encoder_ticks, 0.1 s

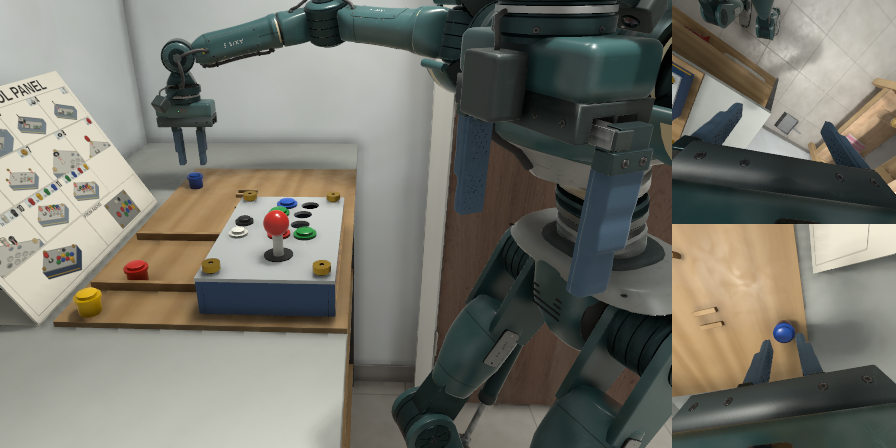R joints 99 63 -115 58 -77 78 -76, 497 -550 73, -1 0 -100, 93 -36 0, 33. L joints 106 71 -78 124 -70 109 -123, 335 289 256, 0 0 -100, 0 100 0, 110. Torso joints 406. Base. Camera 546 537 401, -29 -86 -42, -95 32 -1
3179,2760,737,2710,1168,2940,1184,33,3257,2852,1156,3453,1254,3288,647,110,406,0,0,2048

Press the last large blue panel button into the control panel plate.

3180,2761,736,2714,1165,2937,1188,33,3257,2851,1156,3453,1254,3288,647,110,407,0,0,2048
